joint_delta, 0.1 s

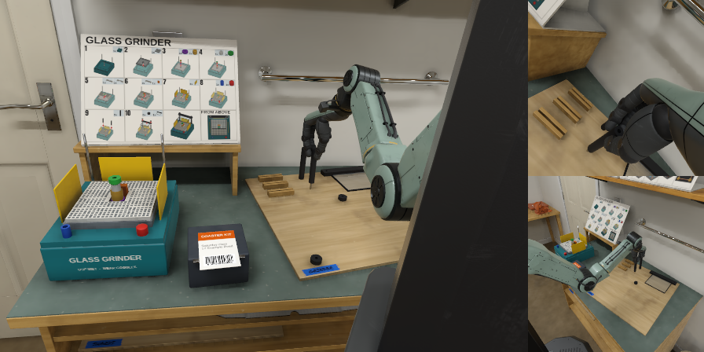R joints -29 31 88 14 -84 -21, 625 386 134, 0 0 -100, 59 81 0, 7, tips 20 42 148, 31 68 150, 8 69 150, -13 49 71. Torso joints 648. Base. Camera -291 122 509, 81 38 -44, 44 -90 5

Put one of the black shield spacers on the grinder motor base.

R484521542487443531493t501510497i499495498m500495498r500501497 B500500500
